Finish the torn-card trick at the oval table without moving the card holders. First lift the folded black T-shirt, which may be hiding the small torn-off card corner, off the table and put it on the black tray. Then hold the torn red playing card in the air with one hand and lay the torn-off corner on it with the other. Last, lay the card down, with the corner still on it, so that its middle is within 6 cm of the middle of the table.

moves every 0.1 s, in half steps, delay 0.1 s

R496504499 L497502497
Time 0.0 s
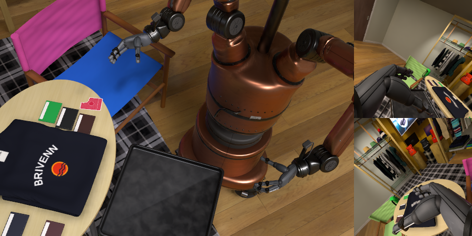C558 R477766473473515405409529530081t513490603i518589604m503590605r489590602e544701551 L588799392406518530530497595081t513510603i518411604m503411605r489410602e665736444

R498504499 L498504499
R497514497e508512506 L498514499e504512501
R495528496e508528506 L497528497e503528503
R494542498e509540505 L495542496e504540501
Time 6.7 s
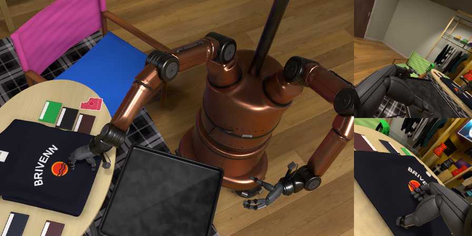C558 R440861420495599485400496502063t513502605i517577606m503577605r490578602e506789486 L588837392406517530530497595081t513510603i518411604m503411605r489410602e665774445

R497514497
R497514497
R494514498
R494514498
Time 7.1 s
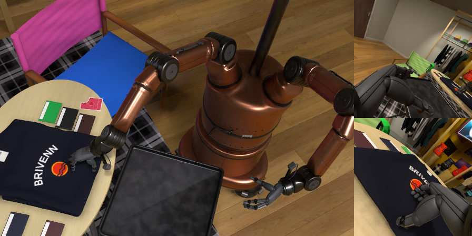C558 R440864420495599485400496502063t512501605i517577606m503577605r490578602e506790485 L588837392406517530530497595081t513510603i518411604m503411605r489410602e665774445

R497514497
R497504497
hold
hold
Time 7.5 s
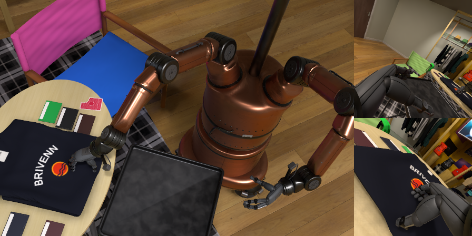C558 R440864420495599485400496502064t512500605i517577606m503577605r490578602e506791486 L588837392406517530530497595081t513510603i518411604m503411605r489410602e665774444

hold
hold
Rt500502500
hold
hold
R495506496
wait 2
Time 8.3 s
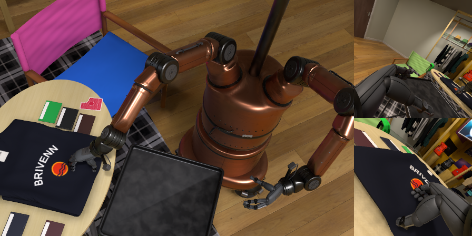C558 R440864420495599485400496503064t513501604i517577606m503577605r490578602e506791485 L588837392406517530530497595081t513510603i518411604m503411605r489410602e665774444

R497506497
Rt500502500
hold
Rt500506500i500496500m500495500r500495500
R495508496
Rt500506500m500495500r500495500
R494510498t500506500i500496500m500495500r500495500
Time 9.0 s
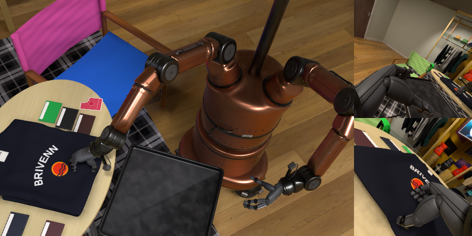C558 R440864420496599485400496502056t513504604i517573606m503573605r490573602e506791485 L589837392406517530530497595081t513510603i518411604m503411605r489410602e665774444

Rt500506500i500496500m500495500r500495500
Ri500496500m500495500r500495500
R497510497t500506501i500496500m500495500r500495500
Ri500496500m500495500r500495500
Rt500506500i500495500m500495500r500495500
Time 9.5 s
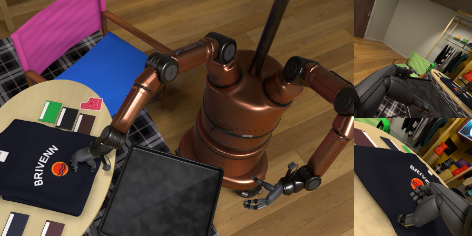C558 R440864420496599484400496503050t513506604i517569606m503568606r490568602e506791485 L589837392406517530530497595081t513510603i518411604m503411605r489410602e665774444

R494512498t499500500i500495500m500495500r500495500
Rt500499500i500495500m500495500r500495500
Ri500494500m500494500r500495500
Ri500494500m500494500r500495500
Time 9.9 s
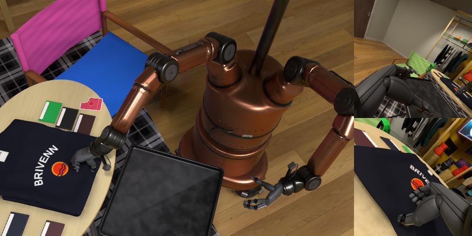C558 R440864420496599484400496503043t513506605i517563606m503561606r490561602e506791485 L589837392406517530530497595081t513510603i518411604m503411605r489410602e665774444

Ri500494500m500494500r500495500
Ri500494500m500494500r500495500
Ri500494500m500494500r500494500
Ri500494500m500494500r500494500
